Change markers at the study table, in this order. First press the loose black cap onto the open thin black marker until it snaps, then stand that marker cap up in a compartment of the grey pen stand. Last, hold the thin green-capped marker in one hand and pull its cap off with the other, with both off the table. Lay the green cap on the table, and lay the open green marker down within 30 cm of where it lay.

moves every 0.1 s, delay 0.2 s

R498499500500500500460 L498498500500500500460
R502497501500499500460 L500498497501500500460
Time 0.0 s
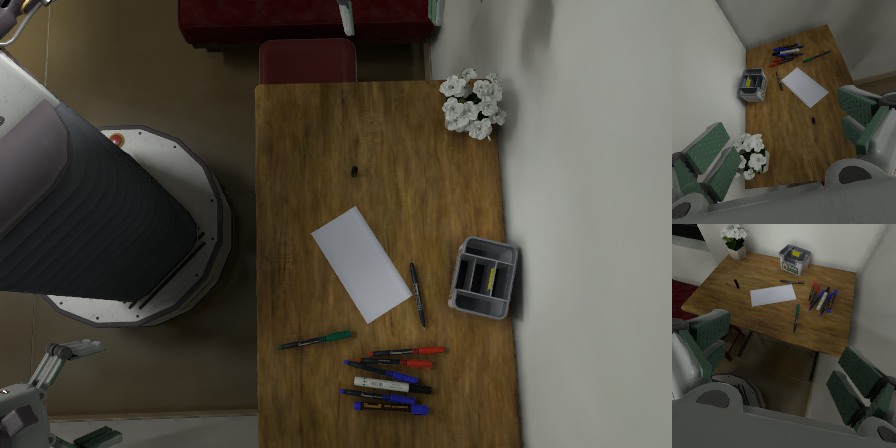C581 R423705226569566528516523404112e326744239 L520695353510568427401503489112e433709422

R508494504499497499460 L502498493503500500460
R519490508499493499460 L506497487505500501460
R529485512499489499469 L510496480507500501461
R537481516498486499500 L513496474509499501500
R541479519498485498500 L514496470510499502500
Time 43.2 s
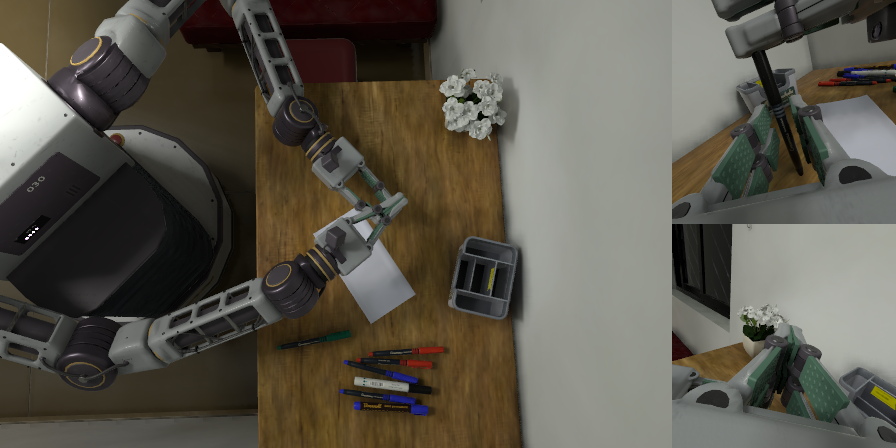C581 R526747299577503564564510424000e389774234 L521771301570511430429500429024e437771432

L499499500
hold
L499498500500500500476
hold
hold
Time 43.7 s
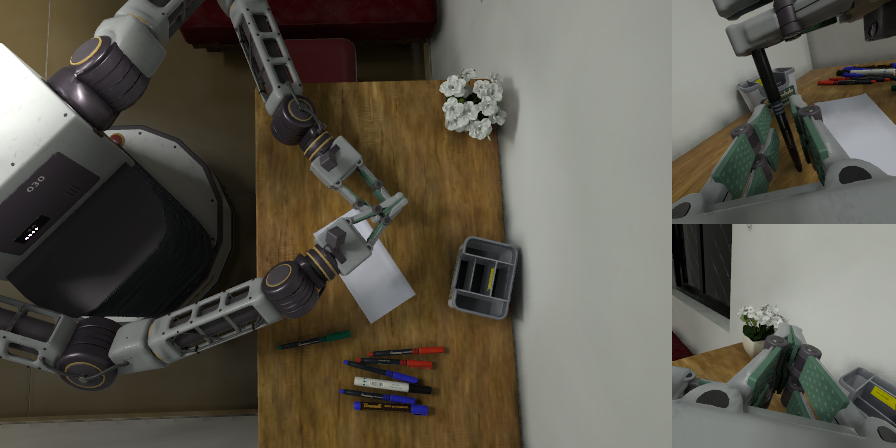C581 R526747299577503564564510424000e389774234 L521771302570512430429500429024e436772432

hold
hold
R499503500
R500502500
R500501500
R499499499
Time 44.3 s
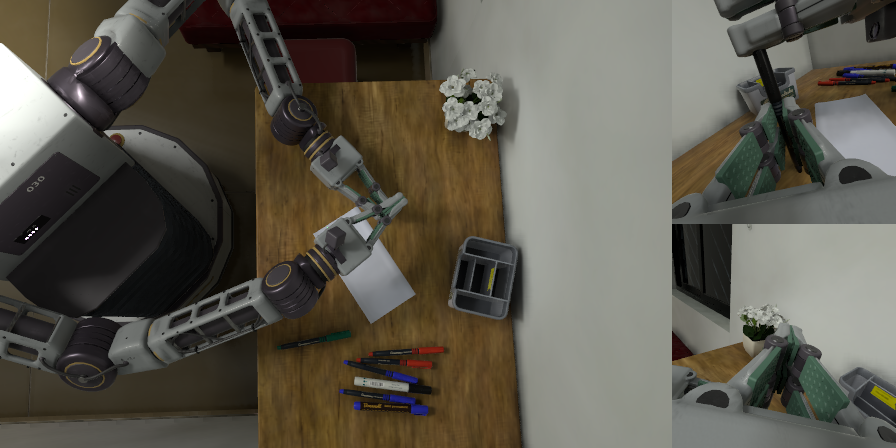C581 R526747299577504564564510423000e389774233 L521771302570512430429500429010e436772432

R499498499
R499497500
R499497500
hold
hold
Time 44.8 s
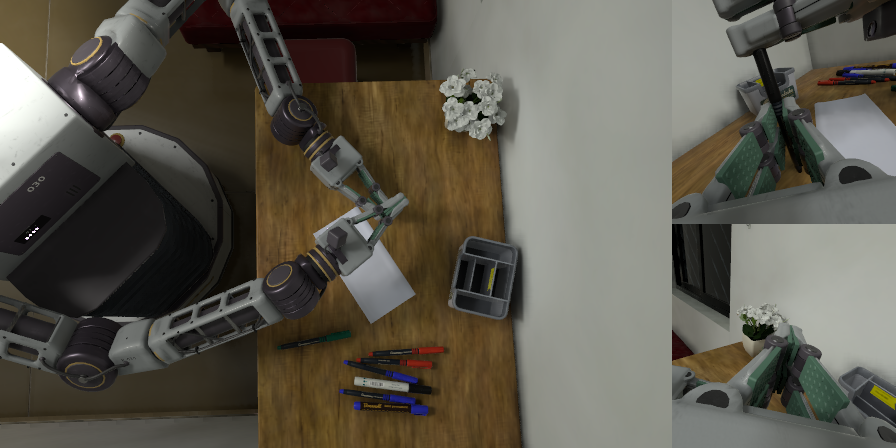C581 R526747299577504564564510423000e390774233 L521771302570512430429500429010e436772432

hold
hold
R498498500500500500527
hold
hold
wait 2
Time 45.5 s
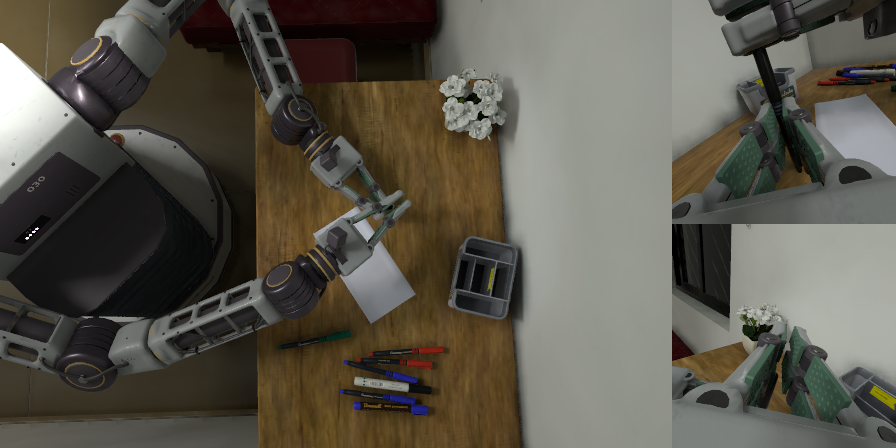C581 R526747299577504564564510423016e390773233 L521771302570512430429500429010e436772432

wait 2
R498500500
R498502500
R498505500
R497508501
R497509501
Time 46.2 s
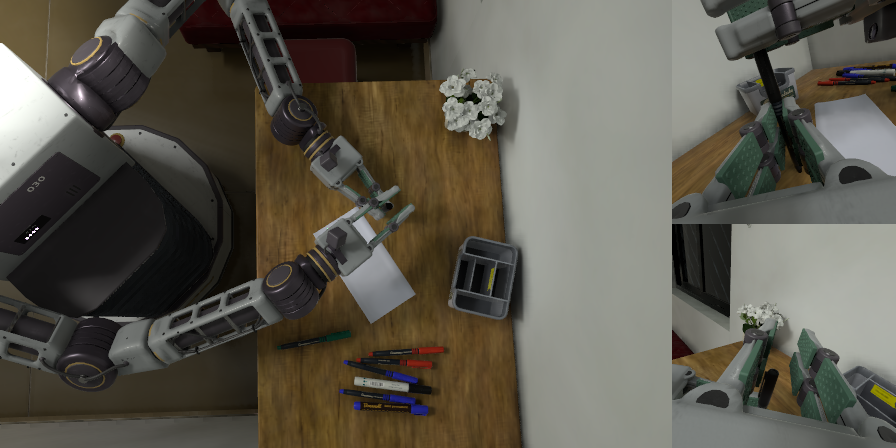C581 R526748299577504564564510423027e390774233 L521771302570512430429500429010e436772432

R497508501
R498506500
R498504500
hold
hold
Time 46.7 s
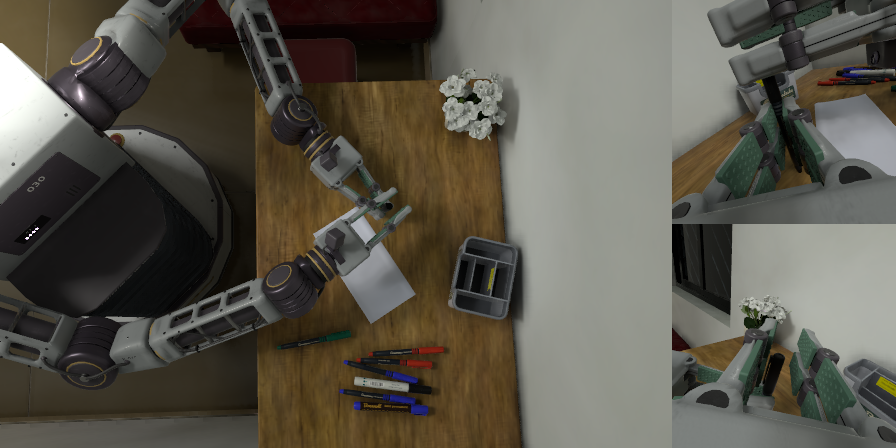C581 R525753299577504564564510423027e388777234 L521771302570512430429500429010e436772432

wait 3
R498498501
R497498502
R497498502
R497498501
R497498501
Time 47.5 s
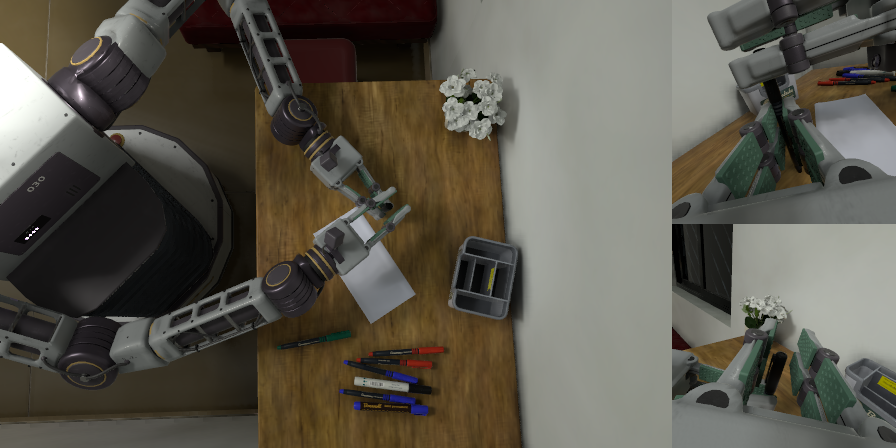C581 R525753300577504564564510423027e388778234 L521771302570512430429500429010e436772432

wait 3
R499498500500500500484
hold
hold
R498498500
hold
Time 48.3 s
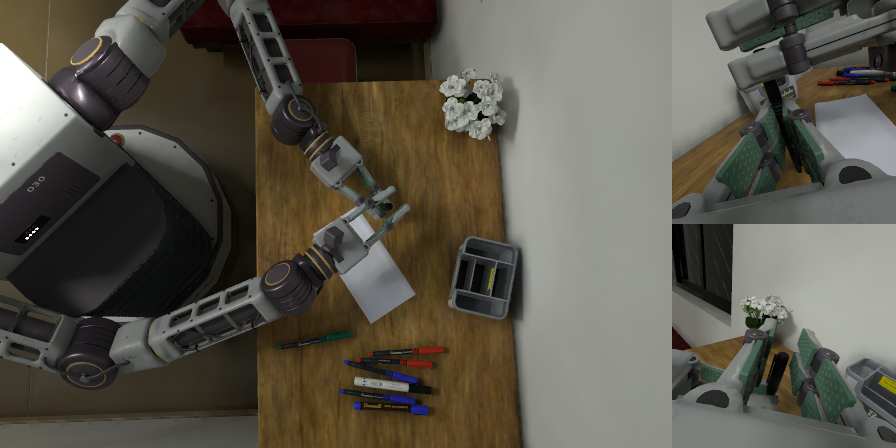C581 R525753300577504564564510423027e388778234 L521771302570512430429500429010e436772432

hold
hold
hold
R499498500500500500496
hold
R498497500
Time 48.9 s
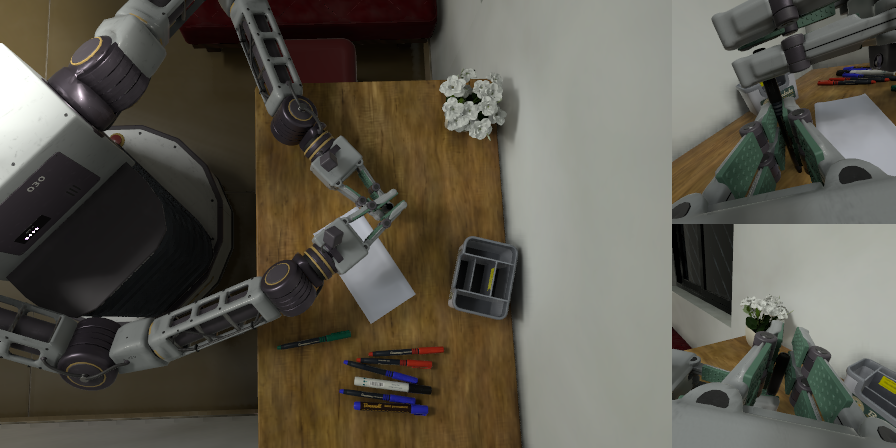C581 R525753300577504564564510424013e388778233 L521771302570512430429500429010e436772432

R498496500
R499495500
R499494499
hold
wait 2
R498495500500500499516
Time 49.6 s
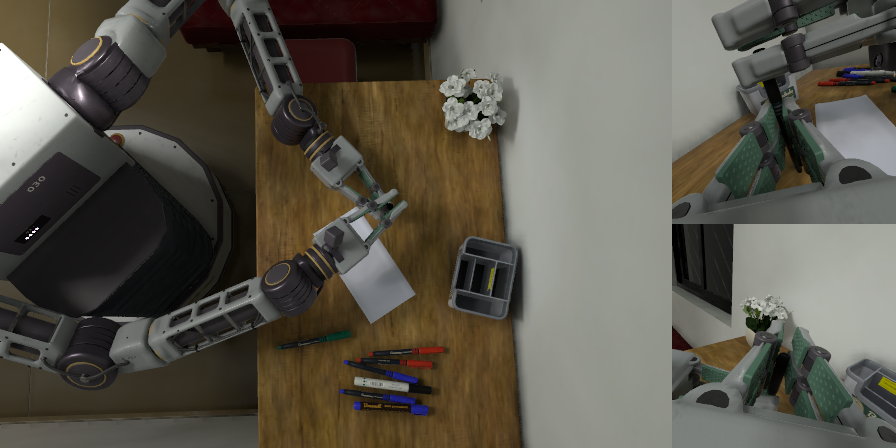C581 R525752300576505564564510424013e388777233 L521771302570512430429500429010e436772432

hold
hold
hold
R497500499
R493499496
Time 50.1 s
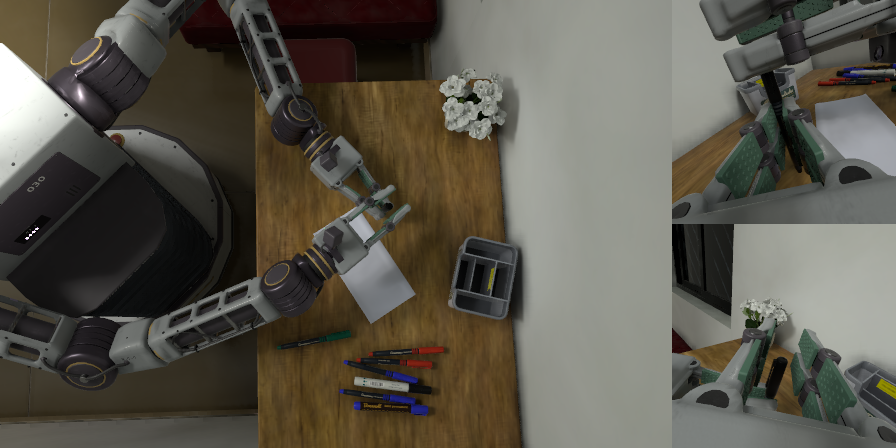C581 R525751300577504564564510424029e388777233 L521771302570511430429500429010e436772432

R488498491
R482498485
R478500479498499500500
R476503474495498500500e485504473 L499497500
R477506471491496500500 L500493499
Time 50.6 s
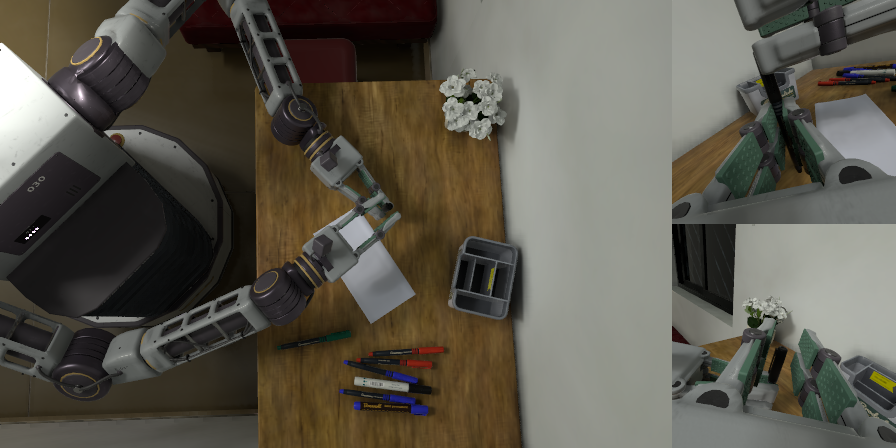C581 R519751295577504564564510423029e385779228 L521771302570511430429500429010e436772432

R480509469487494499500 L503488498500498500500
R483511470485492498500 L507484495500496501500
R485510473485491498500 L513481491501493501500
R487509477485490497500 L519478487501491501500
R488507481485489496500 L522478485501489501500
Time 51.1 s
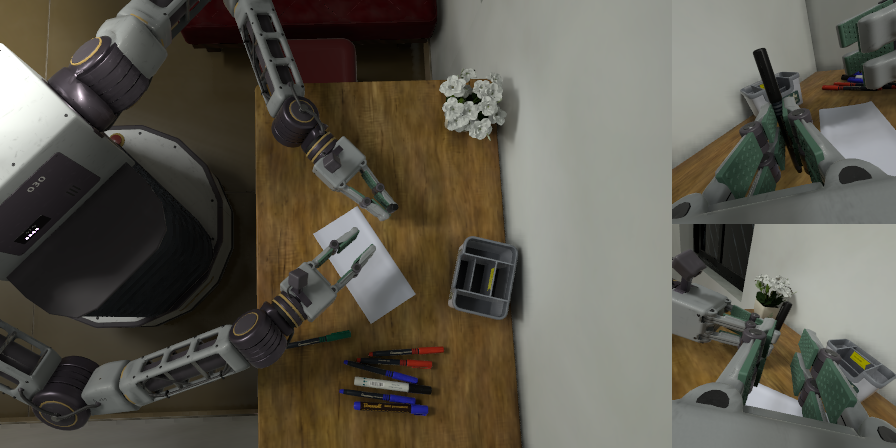C581 R509756280571517569570493429029e377781216 L523766300573513433432499427010e439770431

R489505483486489495500 L523478484500489502500
R491504485487490495500 L522480484500489502500
R492504488488490495500 L521482485501490501500
R492502490488491496500 L520484486501491501500
R493502491489491496500 L520485486501492501500e522448472
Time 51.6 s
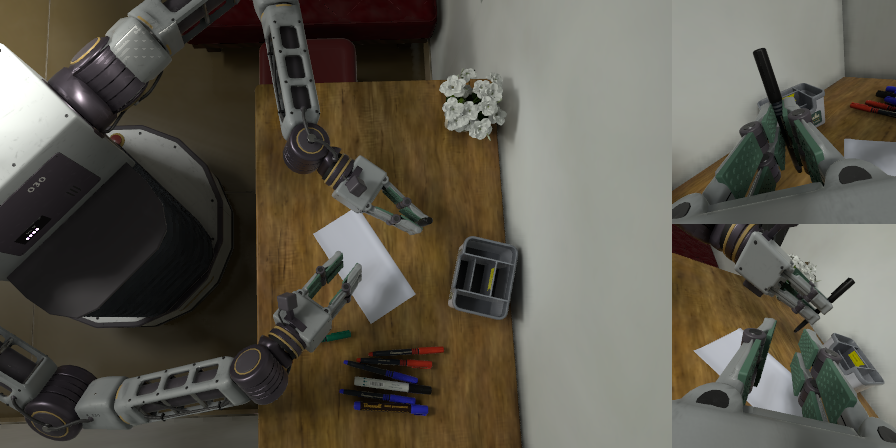C581 R504761270559530575581472448029e376777212 L536757292584516448447499415010e459754420

R493502491489491495500 L521486485501492501500e519445468
R494502491489490494500 L524484484501491501500
R493502491488489494500 L525486482501491502500
R493502491488489494500 L525488481501492502500
R493502492487489493500 L527490480501493502500
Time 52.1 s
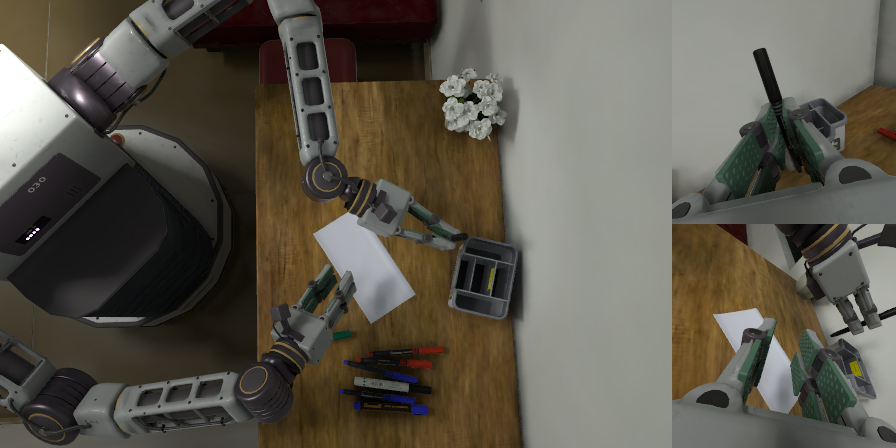C581 R501763265549541577584455470029e378772211 L548750284591519462461500408010e470728405

R494502492487488493500 L527491479501493502500
R494501492488488494500 L525493480500494502500e510484458
R494501493490489495500 L523495482500495501500e509490462
R495500495492492495500 L519497486501496501500e507494468
R496500497494494497500 L512498490501497501500
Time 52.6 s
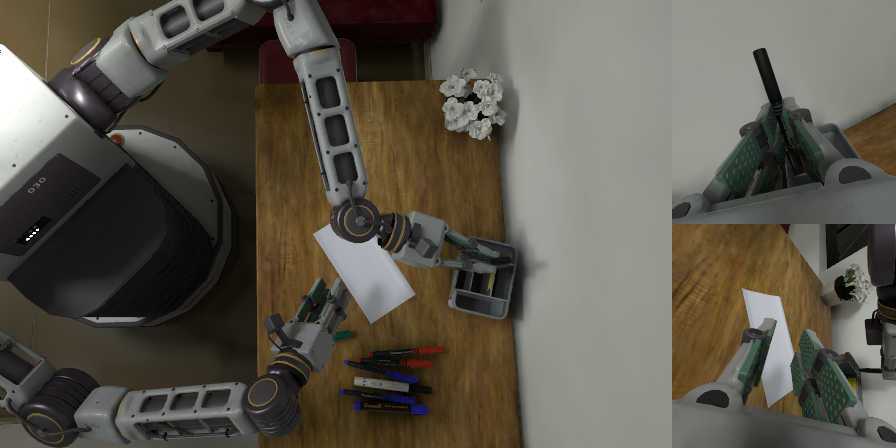C581 R498765261537553576582442500029e380766212 L563746273594522474474499403010e475711383

R497499498496497498500 L506498494
R498498500498499499500
L500499500
hold
hold
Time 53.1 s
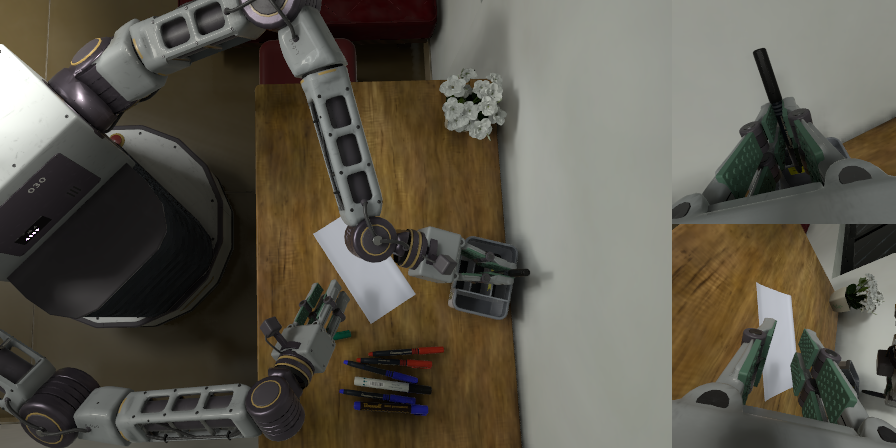C581 R497765259534557575579439511029e382763212 L569746269595523478478500403010e477709374

L498498500
hold
R498499499499498499500 L499500500
R498499498497496498500 L499503500
R497500496493493496500 L499508500
R496500495491490495500 L499512500499500499500
R495500494489488494500 L499514500
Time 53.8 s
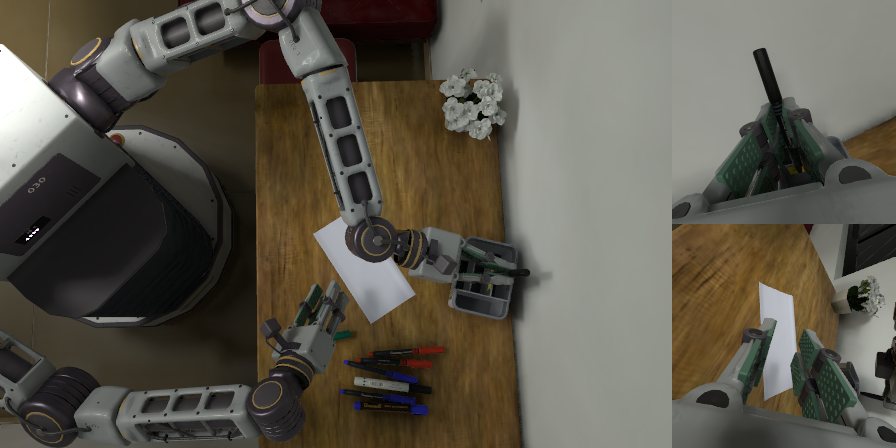C581 R497765259533558574578438514029e382762213 L569747269595523478478500403010e477709373

R495502493488487494500 L498516501
R494502493487486494500 L498515500
R494501493487486494500 L498514500
R494500493487486494500 L498512500
R494502492487486494500 L497511500
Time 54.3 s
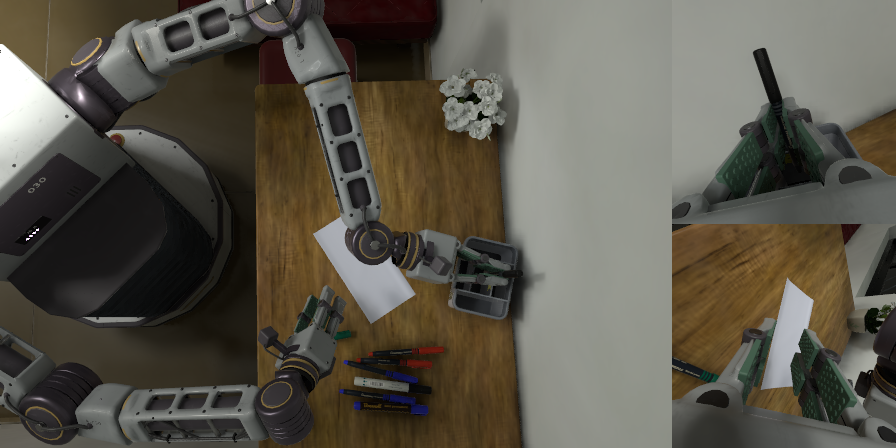C581 R496767255523570568565437543029e385755215 L569755270595522478478499403010e478712372

R494501493487486494500e506484507 L497510500
R494502493487486495500e505483507 L497510500
R494501493487486496500 L497510501
R494501492486486496500 L497509501
R494502492486486496500 L497508501
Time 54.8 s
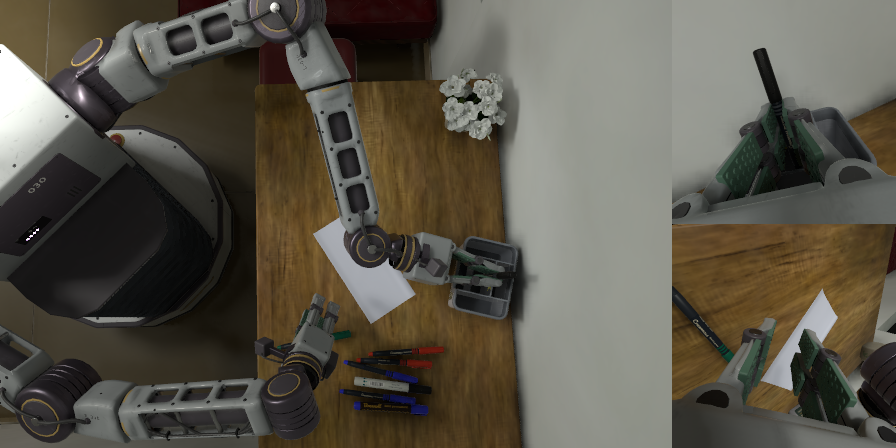C581 R493768251515582555543445571029e387748217 L568762270595522478478499403010e479714371

R493501492487486497500 L497507500
R493502492487486498500 L498505500e503506496
R494502491486486498500 L498502500e502504496
R494502491486486499500 L499500500e502504496
R493501491486486499500
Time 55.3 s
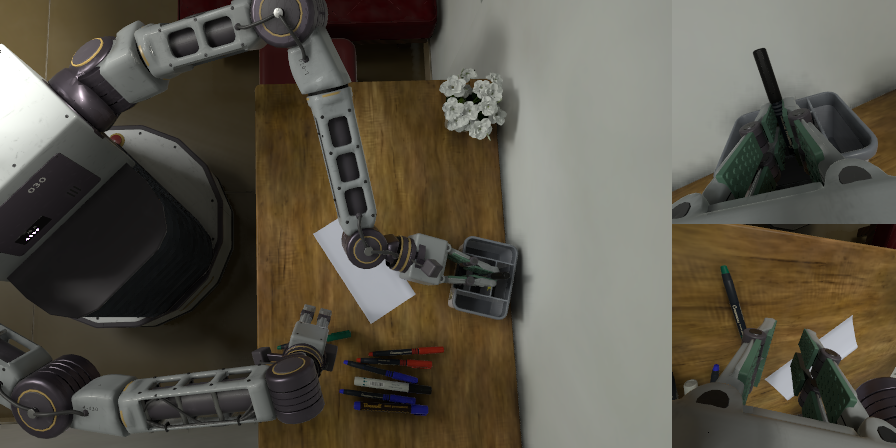C581 R491770247508593537519463591029e388742220 L567768270595522478478500403010e480716370

R493502491486486499500
R493503490486487500500
R494502491486488501500
R494501492488489501500
R495501494491492501500
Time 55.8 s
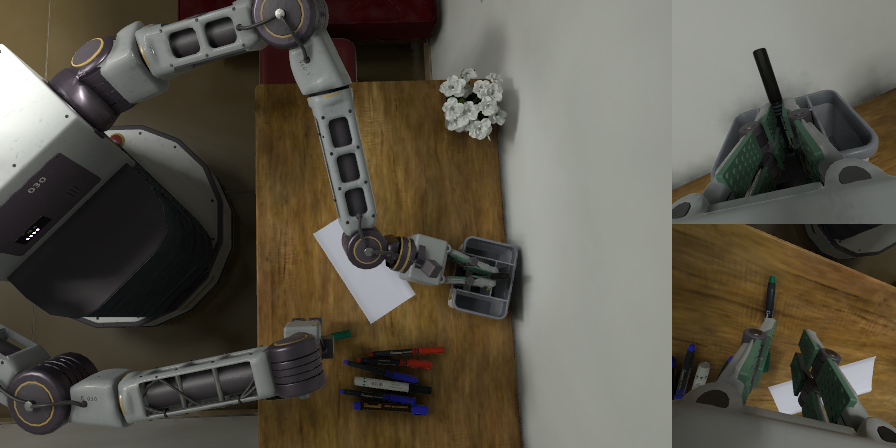C581 R488772242503599513494487599029e389738221 L567768270595522478478499403010e481716370

R496500495494495501500
hold
R498498500499499500500
hold
hold
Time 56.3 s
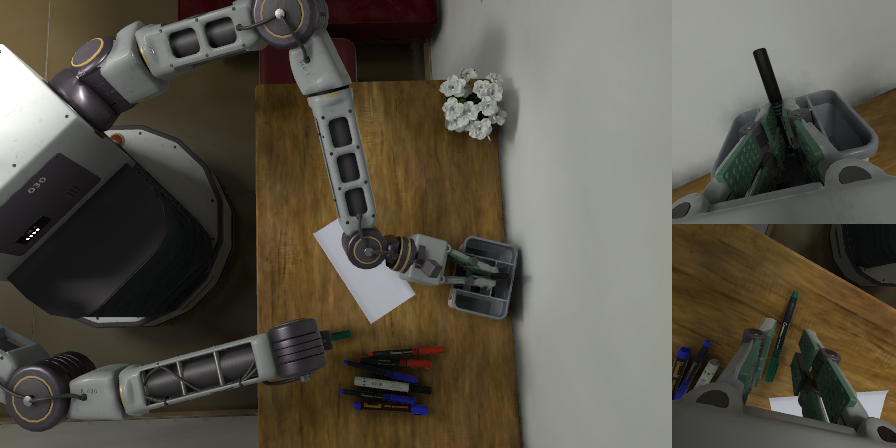C581 R487773239500600499481501598029e389736222 L567768270595522478478499403010e481716370

R498502500500500500491
R499506499 L498498500
R499511499 L498499500
R499515499
R498516499500501499500 L499500501
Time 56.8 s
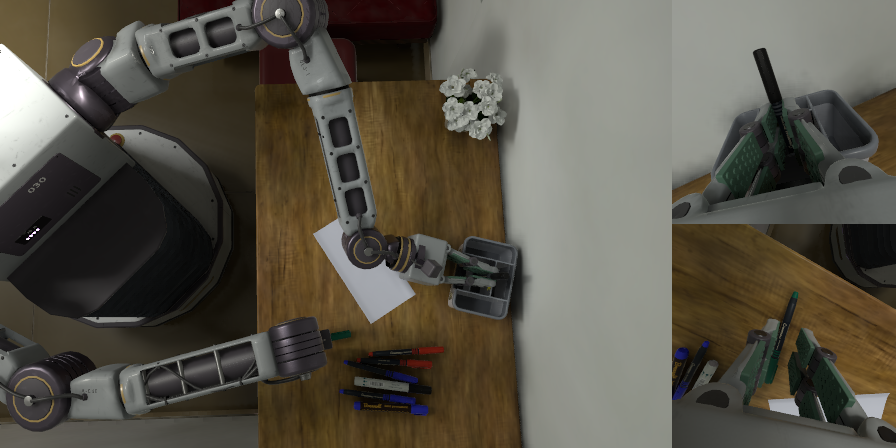C581 R487774239500600498480502598020e389737222 L567768270595522478478499403010e481716370

R498515499
R499511500
R499509501e501501502 L498498500
R498506500e502502502
R498502499e501502502
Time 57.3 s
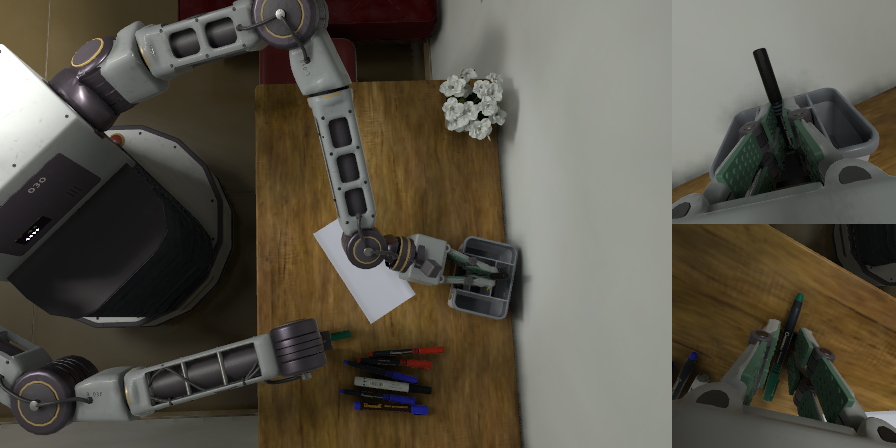C581 R487783238500600498481502598020e389742220 L567769270595522478478500403010e481717370

hold
hold
hold
R498501500500500500479 L499498500500500500510
L499498500500500500504
hold
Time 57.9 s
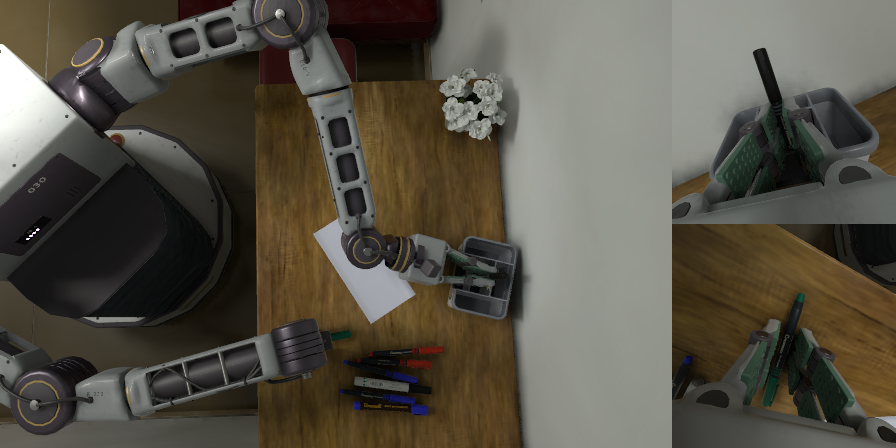C581 R487784238500600498481502598020e388742220 L567769270595522478478499403010e481717370

hold
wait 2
R499499500
hold
R499495500 L497497500
R498489500 L495496501
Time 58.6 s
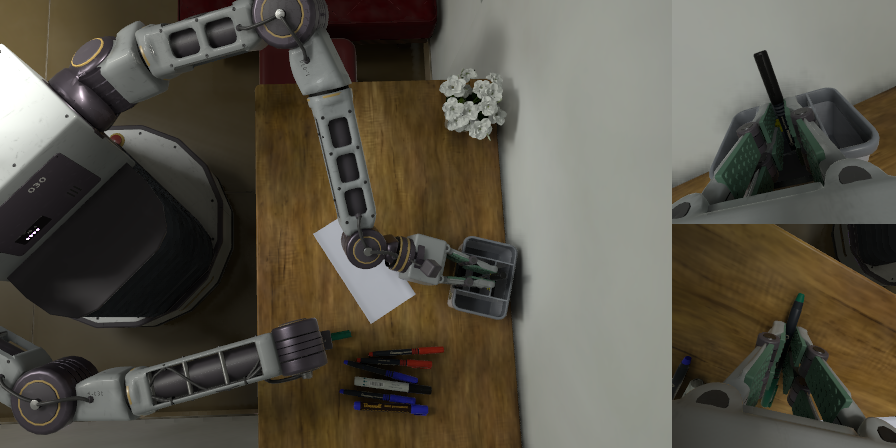C581 R487784239500600498481502598009e388742220 L567769270595522478478499403014e481717370

R498483500 L490494503
R498479500 L484491504
R498480500 L479487504
R498484500 L476483505
R498491500 L478483505
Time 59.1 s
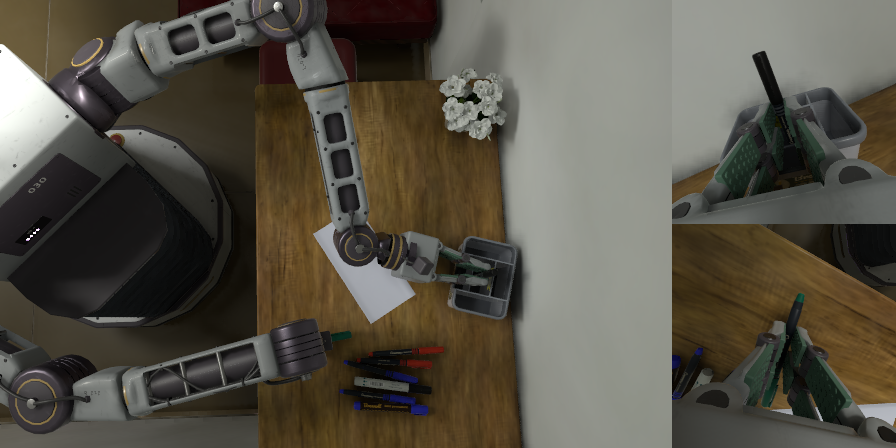C581 R487778238500600498481502598009e389739221 L562767271595522478477499403014e480716373

L483486504
R499498500 L489491502
hold
hold
R498498500
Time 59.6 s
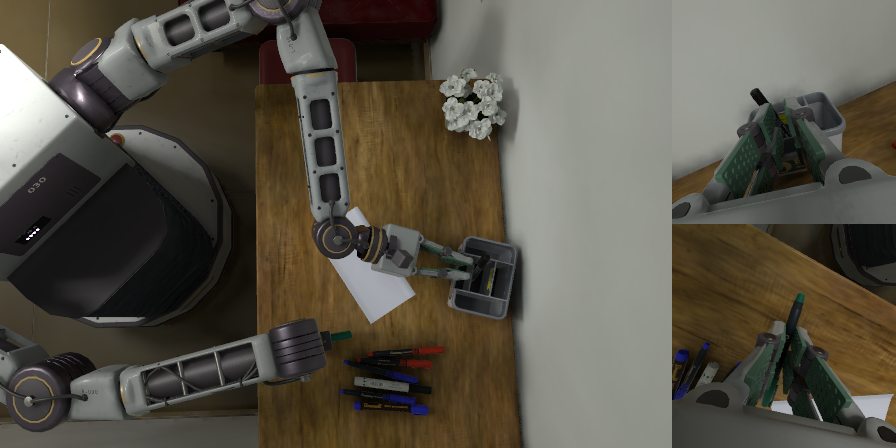C581 R487775239500600498481502598009e389737222 L554761273595522478477499403014e478714378

hold
hold
L499496501498499501512
L500495503495498502500
L501492507491497504500
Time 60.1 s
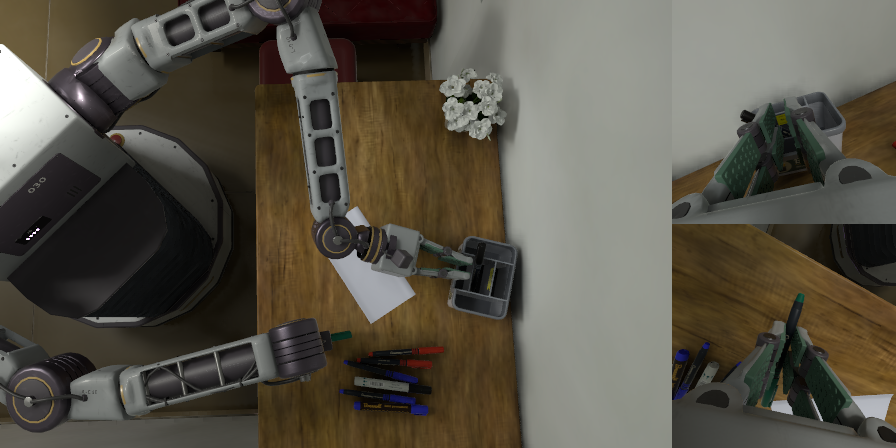C581 R487775239500600498481502598009e389737222 L554761273595522478478499403014e478714378

L501491510488496505500
L502489512485495506500
L502489512484495507500
L503489512483495507500
L503491513483494507500e500512513
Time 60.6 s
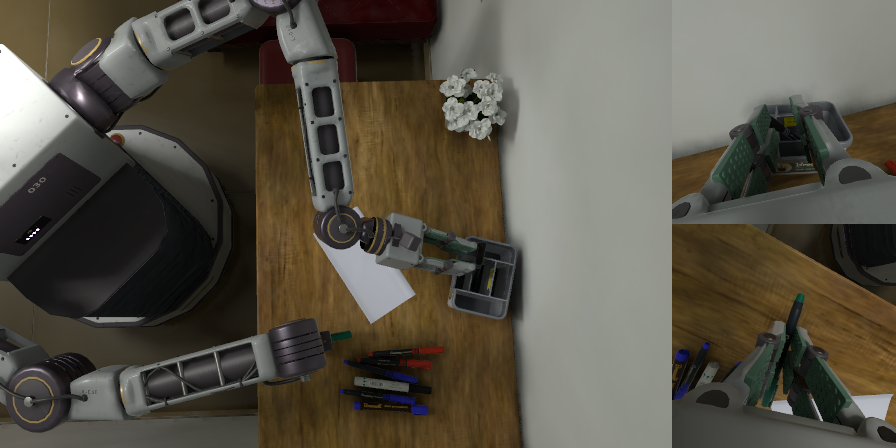C581 R487775239500600498481502598009e389737222 L555757277594527480486477404026e477715383

L503492513483494507500
L503495512483495507500
L505496509486496505500
L508499506490497504500
L512502502494498503500
